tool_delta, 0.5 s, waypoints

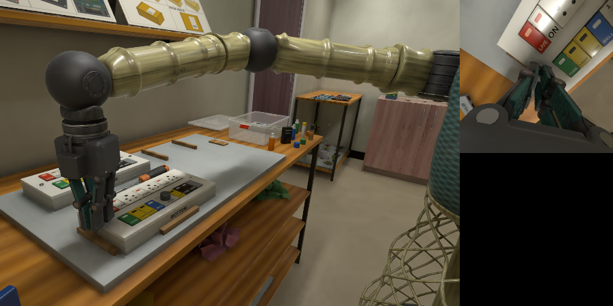R -220 280 420, 0 100 0, 98 0 -18, 7. Base. Camera 1138, 2 34 94, 100 -5 0

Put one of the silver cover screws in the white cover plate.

R500501505500500500493 B500500500
